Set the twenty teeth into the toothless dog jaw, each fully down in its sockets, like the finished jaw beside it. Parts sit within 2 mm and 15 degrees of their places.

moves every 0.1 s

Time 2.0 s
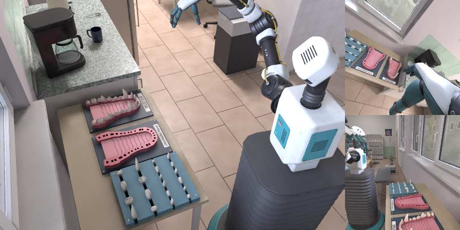C544 R515663571501600500402501480096t515488623i521606624m504606625r487607622l472604602e602661564

R500498498
R500496499
R501489499e500492501
R502480499e501483501
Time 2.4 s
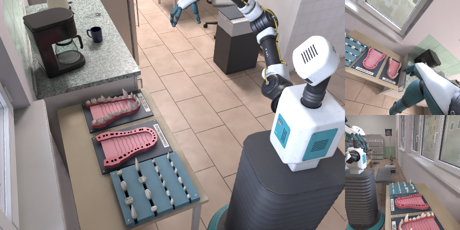C544 R515661571501600500402501480096t515488623i521606624m504606625r487607622l472604602e602659564

R502471498e503471500
R500468498e504462496
R499468498e503462496
R499471499e501468498
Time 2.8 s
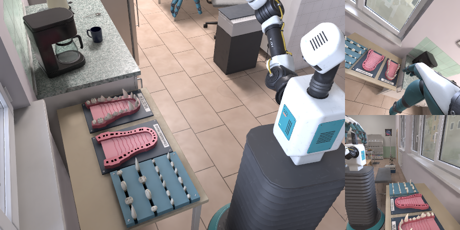C544 R516649571501600500402501480096t515488623i521606624m504606625r487607622l472604602e604645562

R498476499e500476501
R498479499e499480503
R498483498e497488506
Re496497506
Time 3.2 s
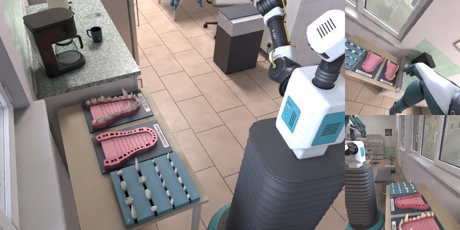C544 R516642571501600500402501480096t515488623i521606624m504606625r487607622l472604602e604636563

R499496498
hold
hold
hold
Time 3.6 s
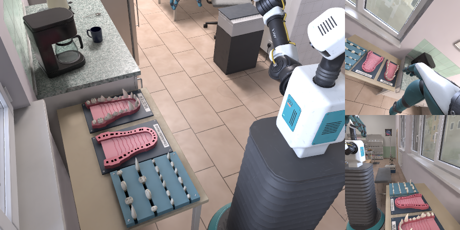C544 R515642571501600500402501480096t515488623i521606624m504606625r487607622l472604602e604636563

hold
hold
B499498502
B498495505
B498492509
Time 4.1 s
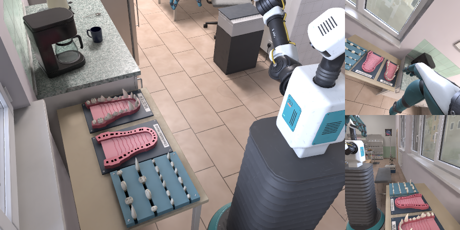C544 R515641571501600500402501480096t515488623i521606624m504606625r487607622l472604602e604636564

B497490511
B496488514
B495485517
B495482520
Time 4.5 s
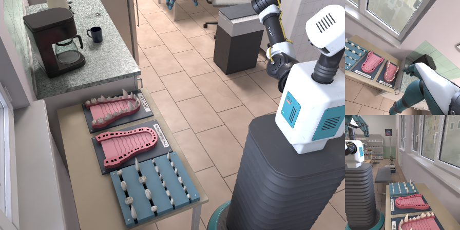C544 R510642572501600500403501476096t515488623i521606624m504606625r487607622l472604602e599636569

B494480522
B493478525
B492476528
B492473530
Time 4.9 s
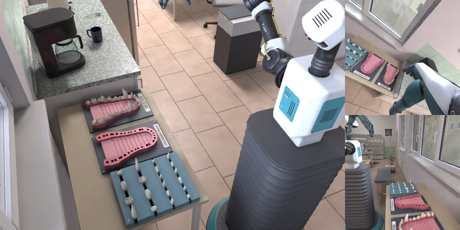C544 R503642573501600500405501469096t515488623i521606624m504606625r487607622l472604602e591636576

B491471532
B491468535
B490467537
B490466538
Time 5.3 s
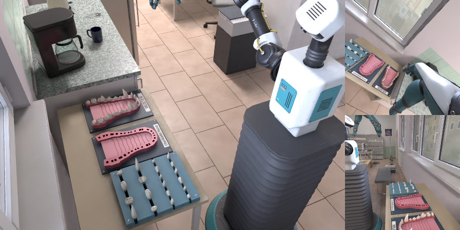C544 R492641575501600500408501460096t515488623i521606624m504606625r487607622l472604602e580636586

B489464540
B489462542
B489461544
B489461544
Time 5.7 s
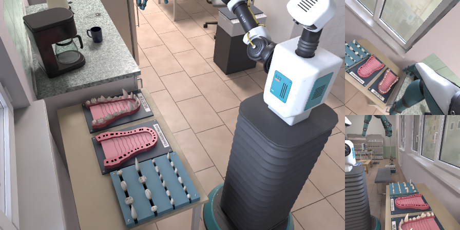C544 R478641575501600500414500450096t515488623i521606624m504606625r487607622l472604602e564636596

B488459546
B488458547
B488457547
B487456548
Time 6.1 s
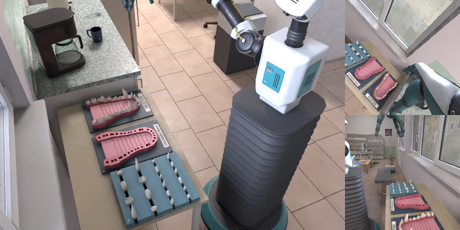C544 R463641572501600500421501438096t515488623i521606624m504606625r487607622l472604602e545636605

B487456549
B488457549
B488456549
B488457548
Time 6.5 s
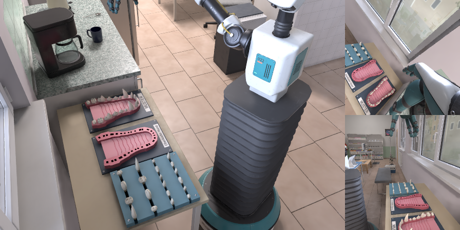C544 R447642568501600500430500428096t515488623i521606624m504606625r487607622l472604602e525636612

B487457549
B488458548
B488458547
B488459545
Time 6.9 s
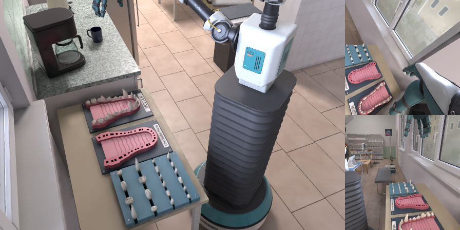C544 R433641562501600500441501419096t515488623i521606624m504606625r487607622l472604602e503636616

B488459545
B488460544
B489462542
B489463541
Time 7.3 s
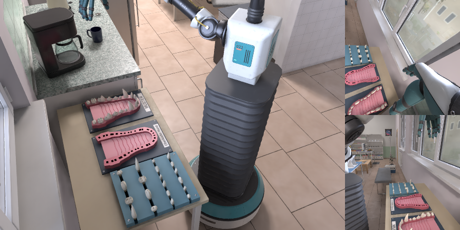C544 R421642554501600500452501412096t515488623i521606624m504606625r487607622l472604602e484636617

B490465539
B490467537
B491468536
B491471533
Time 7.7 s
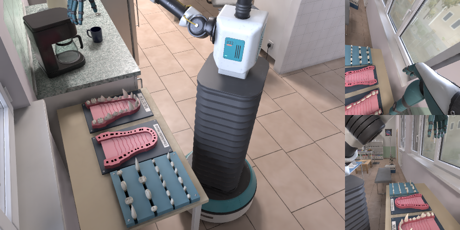C544 R411641546500600500461501408096t515488623i521606624m504606625r487607622l472604602e467636616

B492473531
B492475528
B493476526
B493479524
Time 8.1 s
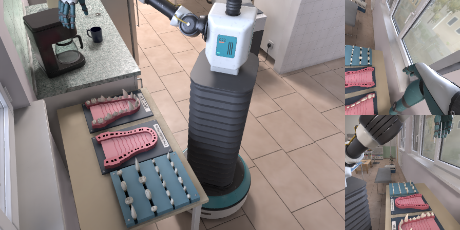C544 R404641540500600500469501405096t515488623i521606624m504606625r487607622l472604602e454636613

B494482521
B495484518
B496487515
B497489512
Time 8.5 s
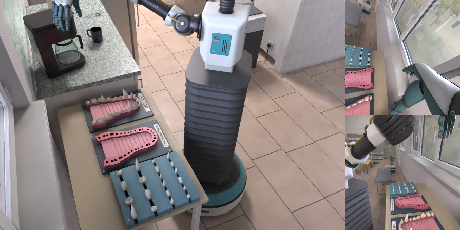C544 R400642535500600500474501403096t515488623i521606624m504606625r487607622l472604602e446636611

B498492509
B498494506
hold
hold
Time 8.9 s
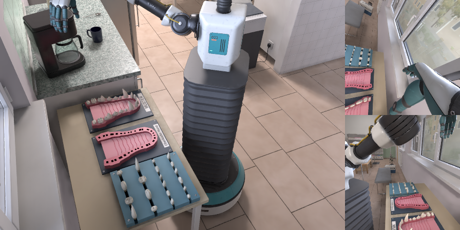C544 R398642533500600501476501403096t515488623i521606624m504606625r487607622l472604602e443636611

hold
hold
hold
hold
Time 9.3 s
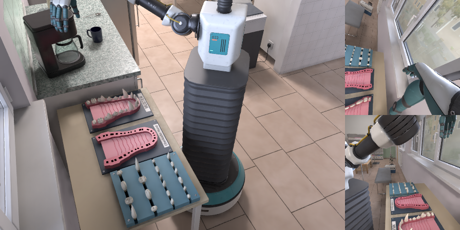C544 R399641533500600500476500403096t515488623i521606624m504606625r487607622l472604602e443636611

hold
R501500499
R501501498
R500505496
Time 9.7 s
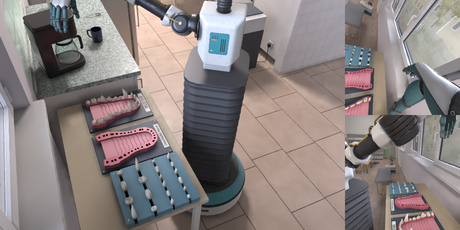C544 R398642533500600500476501403096t515488623i521606624m504606625r487607622l472604602e442637610

R498508494501499500500
R497513493
R495516492502498500500
R495519490502498500500
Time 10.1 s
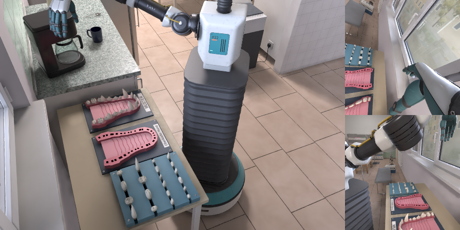C544 R397647531501600501478502403096t515488623i521606624m504606625r487607622l472604602e440641609

R494522488502498500500
R495526485502498500500
R495529484502498500500
R496532482503497501500
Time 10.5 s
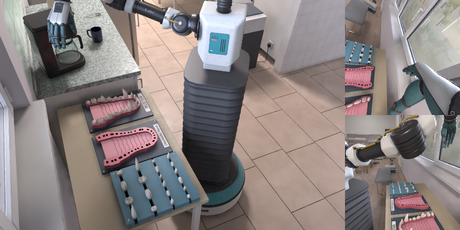C544 R394657527501600504480505402096t515488623i521606624m504606625r487607622l472604602e436649604

R497534480503497501500
R498536478503497501500
R500539476502496500500e491536478
R503540474502496500500e492541475
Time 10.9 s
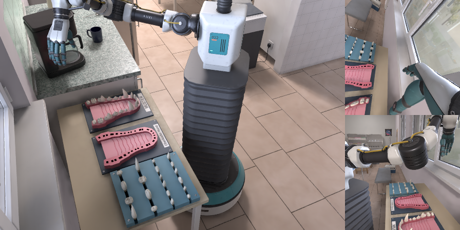C544 R392671519500600508485508402096t515488623i521606624m504606625r487607622l472604602e432660597

R505541472502496501500e494543473
R508542470502496501500
R511542469501496501500
R514542467501496501500
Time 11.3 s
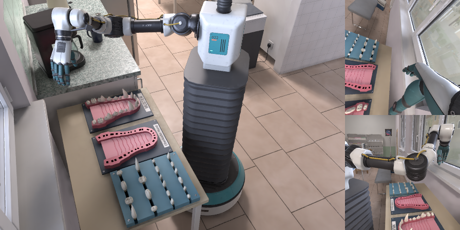C544 R394688508499599510490510401096t515488623i521606624m504606625r487607622l472604602e430676587

R517541466501497501500
R519540465500498501500
R521540465500500501500
R521540465500503501500
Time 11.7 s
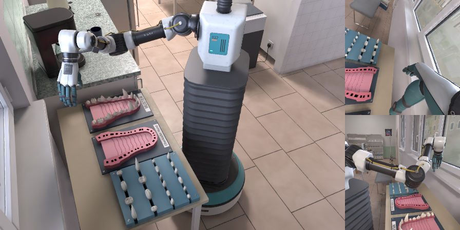C544 R400705494498599511493511401096t515488623i521606624m504606625r487607622l472604602e434693574

R522538465499506500500
R522537466499509499500
R521537467499513499500
R521536469500516499500
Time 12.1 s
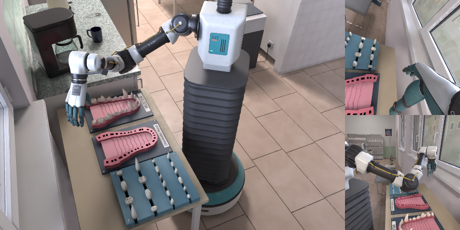C544 R408720481500599510482510402096t515488623i521606624m504606625r487607622l472604602e443709561

R522535471500519499500
R523532474500521499500
R524530476499521500500
R525527478499521500500
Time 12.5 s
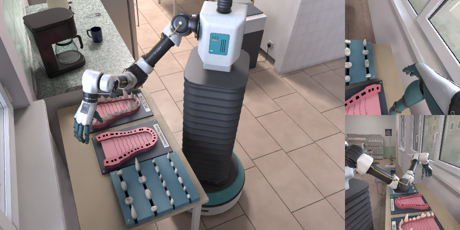C544 R417734470505599509456510411096t515488623i521606624m504606625r487607622l472604602e457721549

R527524480500520501500
R529522481500520501500
R531518483499518501500
R531515485499517502500
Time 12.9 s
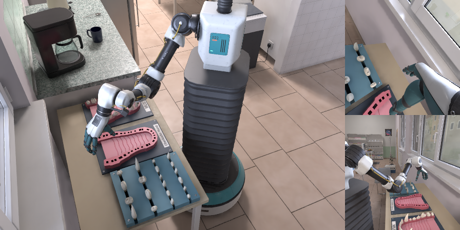C544 R427743462506600507434510425096t515488623i521606624m504606625r487607622l472604602e473729540

R532512487499516502500
R533509488499515502500
R533506489499514502500
R531504490499512503500
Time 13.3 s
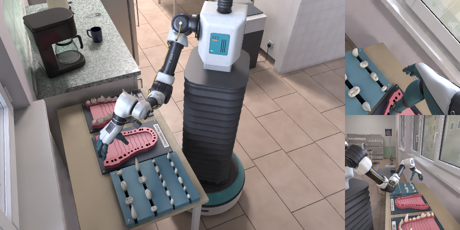C544 R439748456505600505420507440096t515488623i521606624m504606625r487607622l472604602e488732533

R530502492498511503500
R529500493498510503500
R527498494498510503500
R526497494498508503500
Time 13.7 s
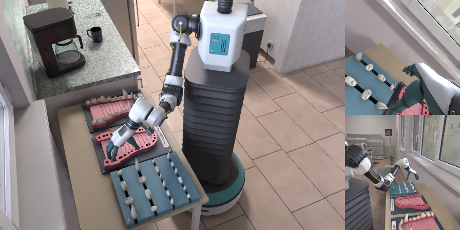C544 R450748453501600502412502452096t515488623i521606624m504606625r487607622l472604602e500733530

R523497496498507503500
R521496497499506502500
R518496498499505502500
R515495498499504501500
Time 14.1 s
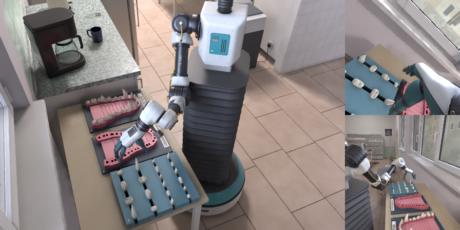C544 R457748451498600500408498460096t515488623i521606624m504606625r487607622l472604602e509733528

R512497499499503501500
R508497499499502501500
R505498500
hold
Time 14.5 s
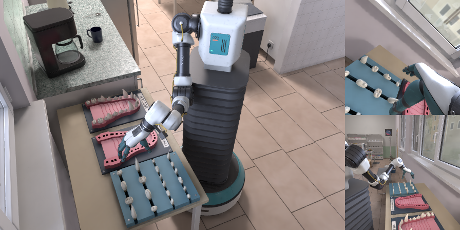C544 R461747450497600499407497463096t515488623i521606624m504606625r487607622l472604602e512733528

R502498501500501500500
hold
hold
hold
hold
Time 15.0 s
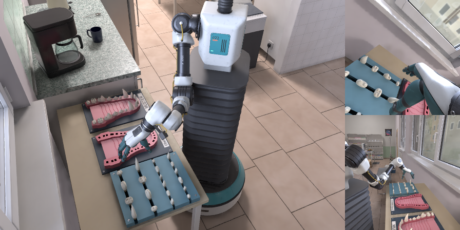C544 R461747450497600499407497463096t515488623i521606624m504606625r487607622l472604602e512733527

hold
R502497501
R502496501
hold
hold
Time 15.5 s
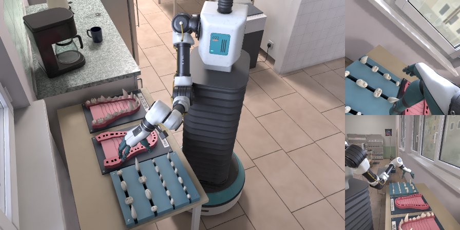C544 R461746450497600499407497463096t515488623i521606624m504606625r487607622l472604602e513732527

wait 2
Ri498500500m500487500r500495501
Ri496500500m500461491r500472499l501485506
Ri495500500m501444468r501440477l505454502
Rm502455454r502443452l507438477
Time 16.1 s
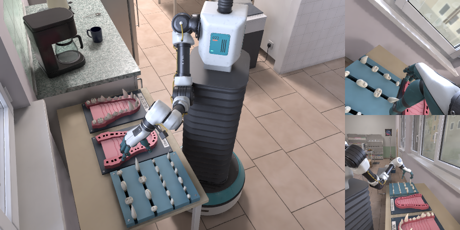C544 R461746450497600499407497463082t515488623i517606624m504565614r485571618l473583609e513732527

Ri498500500m502479461r505469448l506455454
Rr502494470l504484459
Rr500500490l500499480
Rr500500498l501500496
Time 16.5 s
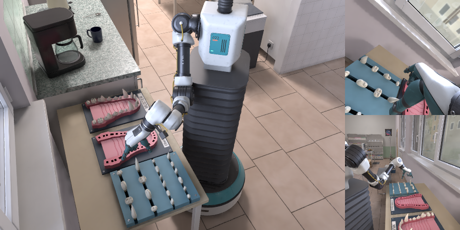C544 R461746450497600499407497463072t515488623i515605624m506544575r490540568l478539562e513732527

R499496502t500509501i500491501r500500498l501500497
R493492503t500512501i500489501
R483488504t500513500i500487499
R471489505t500510496i500487490
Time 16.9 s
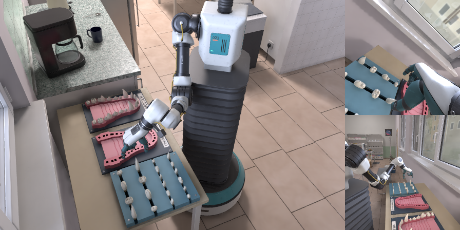C544 R458745451497600499407497463054t515500624i515593625m506544575r490540566l479539559e510732527

R463497506t500511490i501485483
R461510507t501512484i501489486
R465522507t501511486i501491492
R474534506500499501500t500508492i500497498
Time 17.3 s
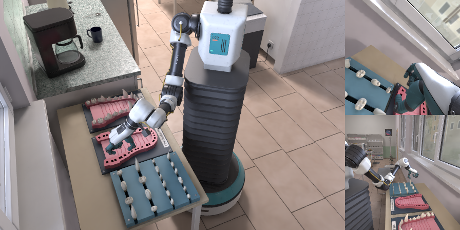C544 R444748453497600499407497463030t517515609i516576608m506544575r490540566l479539559e498733530

R483542504t500503497i500497499
R491547502t500501499i500499500
R495546501t500504499i501495499m500500498r500500499l500501499
R498543501t500502500i500499500m500500499r499500500l500501500
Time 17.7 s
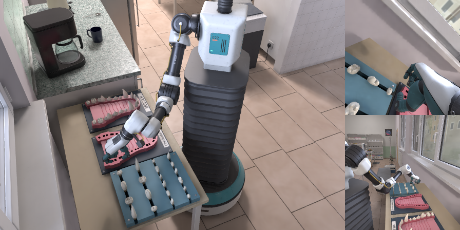C544 R438765454497600499407497462024t516519606i517572607m506544574r490540566l479539559e496736535

R499536501t500505499i500495498m500500498r500500499l500500499
R500528501t500500501i499502501m500500501r500500501l500500501
R500519501
R501509501
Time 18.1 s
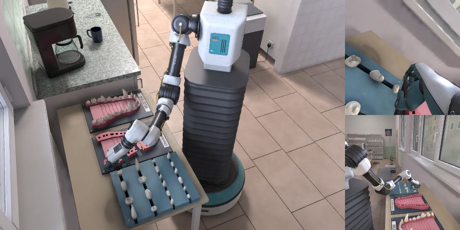C544 R438778454496600499407496463021t516522607i517572608m506544574r490540566l479539559e496738537

R501503501t500499500i500501500
hold
hold
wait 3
R501507500t500501500i500499500
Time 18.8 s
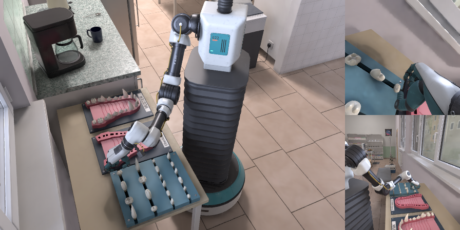C544 R437779455496600499407496463022t516521607i517573608m506544574r490540566l479539560e496738537

R501515500t500504499i500497499m500500498r500500498l500500498
R502518501t500501500i500499500m499500500r500500499l501500500
R501513501t501503499i501497499m500500498r500500498l500500499
R501507501t501503500i501496500m500500501r500500501l500500501
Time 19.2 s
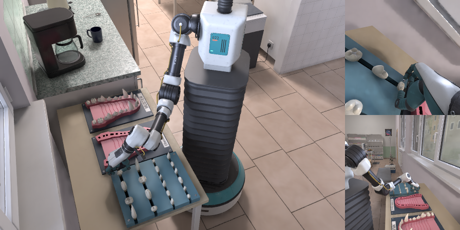C544 R438785455496600499407496463019t516523606i517571607m506544573r490540565l479539559e496738538

R501502501
R501500500t500503501i500496501
Ri500496501
Rt500498500i500496500
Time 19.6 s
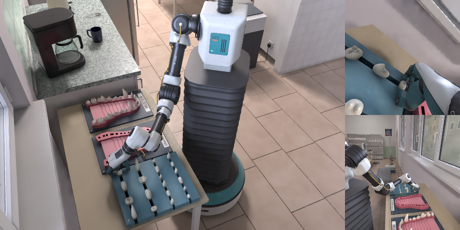C544 R438787454496600499407496463013t517526607i518565608m506544574r490540566l478539560e496738537

Ri500495500
Rt500501499i500499499
Rt500506499i500498499m500500497r500500498l501500498
Rr500500497
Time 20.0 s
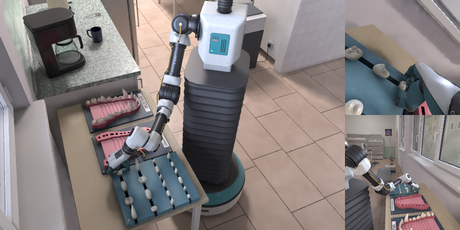C544 R437787454496600499407496463013t517526606i518564608m506544573r490540565l479539559e496738537

Ri501496499m500500497r500500497l501500497
R501495501t501504499m500500497r500500497
R501491501i501496498m500500497r500500497l500500498
R500478503500498500500m500500497r500500497l500500498
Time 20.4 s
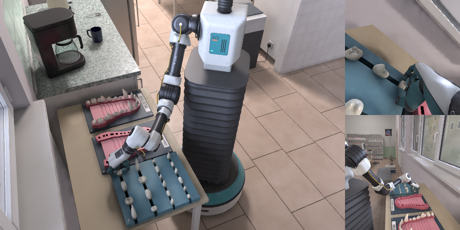C544 R438785455496600499407496463011t517528607i518564608m506544569r490540562l479539556e496738538

R497468507500494500500
R488470520500481500500m500500497r500501498l500501498
R480480534500467500500
R475490544500458500500
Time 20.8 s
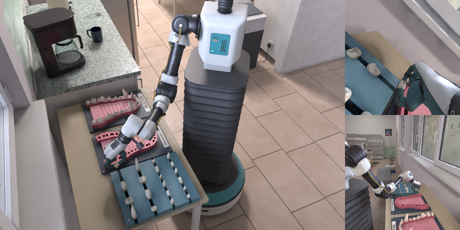C544 R434776461497600498418496443011t518528607i518564608m506544566r490541559l479540554e490741547

R475494544500456500500t499502498m500501499r499501499l500501498
R476497542500457500500
R477498540500458500500
R479498539500461499500
